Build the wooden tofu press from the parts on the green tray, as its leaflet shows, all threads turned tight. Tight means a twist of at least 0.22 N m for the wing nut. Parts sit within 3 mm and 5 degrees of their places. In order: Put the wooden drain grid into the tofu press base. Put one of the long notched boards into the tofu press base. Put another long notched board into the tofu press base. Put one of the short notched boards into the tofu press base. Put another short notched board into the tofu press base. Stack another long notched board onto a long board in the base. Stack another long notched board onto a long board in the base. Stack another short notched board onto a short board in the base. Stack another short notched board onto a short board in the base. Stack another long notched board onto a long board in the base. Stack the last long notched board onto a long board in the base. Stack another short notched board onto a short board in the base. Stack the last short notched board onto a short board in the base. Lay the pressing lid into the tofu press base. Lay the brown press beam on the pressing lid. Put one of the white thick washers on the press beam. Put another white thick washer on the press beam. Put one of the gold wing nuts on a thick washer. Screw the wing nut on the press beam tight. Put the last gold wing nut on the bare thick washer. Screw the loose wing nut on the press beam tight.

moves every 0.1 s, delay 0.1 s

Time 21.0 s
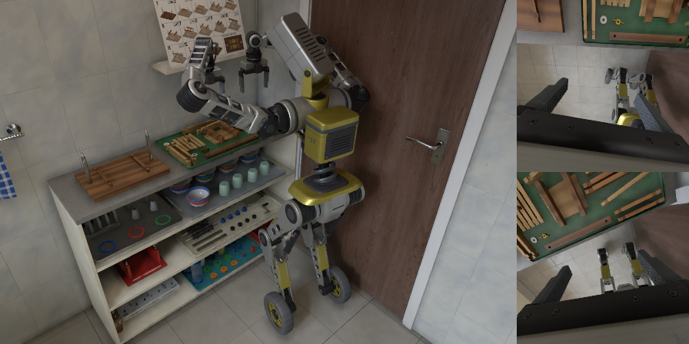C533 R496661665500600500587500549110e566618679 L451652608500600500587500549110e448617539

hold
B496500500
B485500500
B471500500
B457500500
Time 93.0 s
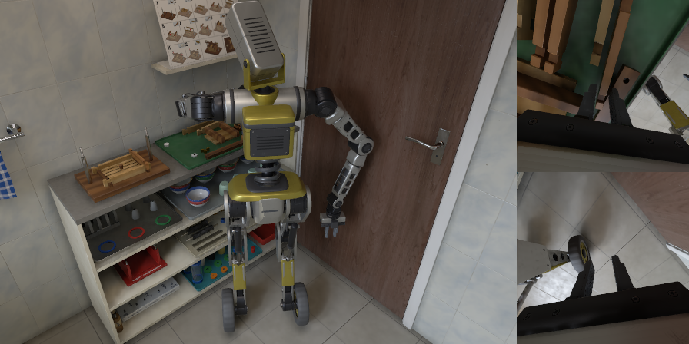C533 R587822599500600500600500509030e608699607 L486725677500600500578500437022e423672643

hold
hold
L500500500500500500478
hold
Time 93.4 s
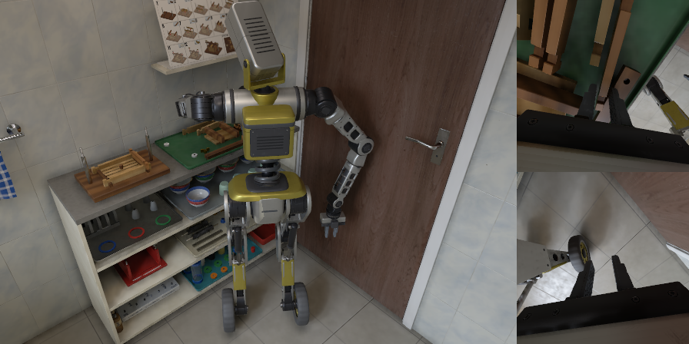C533 R587822599500600500600500509030e608699607 L486725677500600500578500437022e423672642

hold
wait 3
L500490500
L499480499
L496475497500499500500
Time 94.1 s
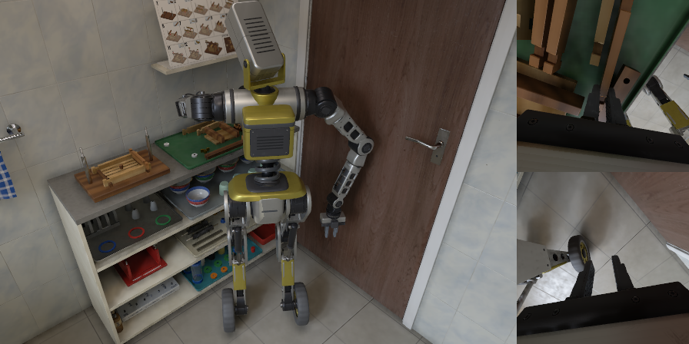C533 R587822599500600500600500509030e608699607 L486724677500600500578500437011e423671643

L491475495500498500500
L481476489500495500500e479489494
L470477482500492500500e470489488
L461479478500490500500e462489481
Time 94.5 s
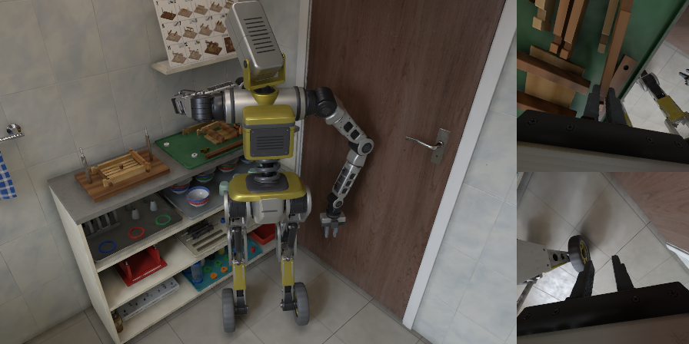C533 R587822599500600500600500509030e608699607 L482713674500600500580500440011e417667642

L456480476499489500500e460491475
L454480477499488500500e460490471
L454480477499488500500
L453480478499489501500
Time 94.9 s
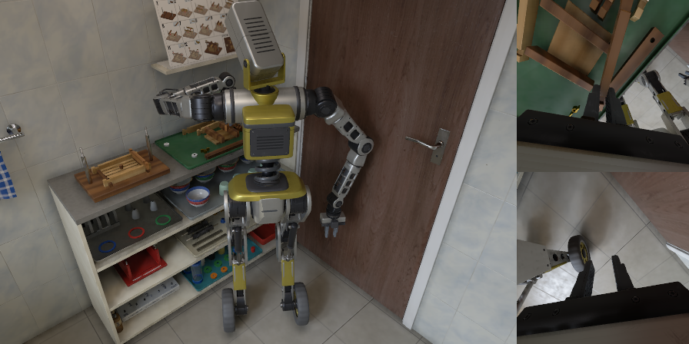C533 R587822599500600500600500509030e608699607 L464704664500600501589500454011e400662631

L453479478499489501500
L453479478500488500500
L454479478500488500500
L454480477499488500500
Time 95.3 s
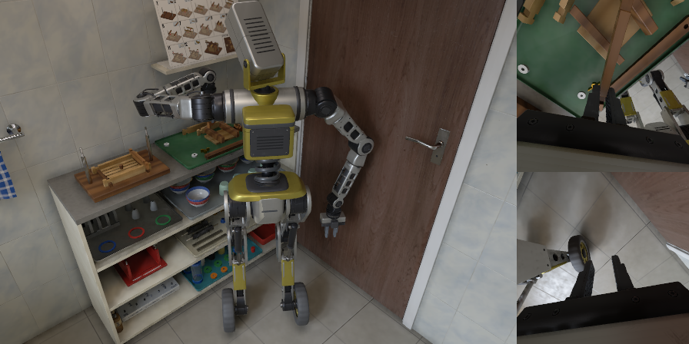C533 R587822599500600500600500509030e608699607 L444695654500600501595500470011e386656614

L454481475499489500500
L455481474500489500500
L456481473500488501500
L457482471500488501500
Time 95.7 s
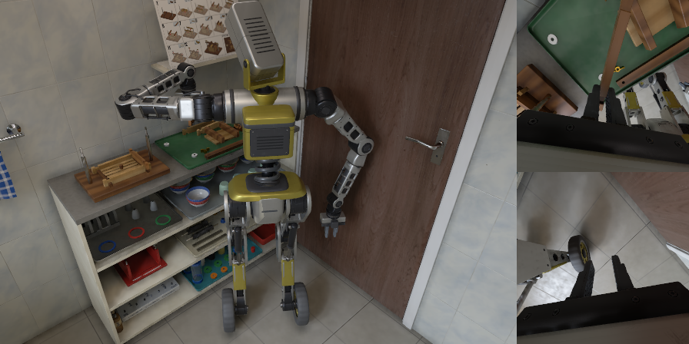C533 R587822599500600500600500509030e608699607 L426687645501600500599499484011e377648591

L457482470500488500500
L458482468499489500500
L459483467499489500500e510487447
L460485466500489500500e514491449
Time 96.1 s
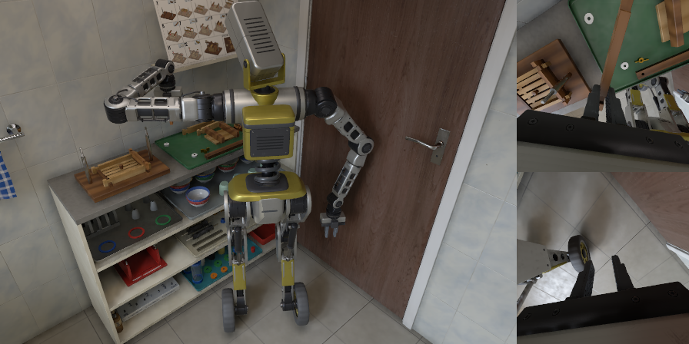C533 R587822599500600500600500509030e608699607 L405678630500600500600500504011e377640566

L460488464500488500500e518491451
L462493462499488500500e523484452
L463499461499488501500e526484455
L464508461500488501500
